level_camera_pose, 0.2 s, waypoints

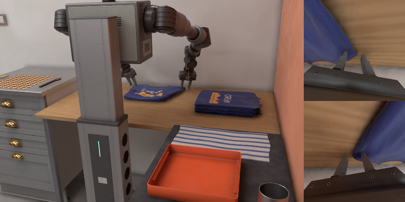R 210 602 2001, -12 92 36, -99 -9 -10, 40. L -158 603 2117, 29 93 23, -75 7 66, 40. Base. Camera 628, -1 33 94, 100 4 0
R552650750488592536401491490040 L460651779529593523425507566040 B500500500

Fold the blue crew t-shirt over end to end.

R552652750488592536401491490040 L460653779529593524425507566040
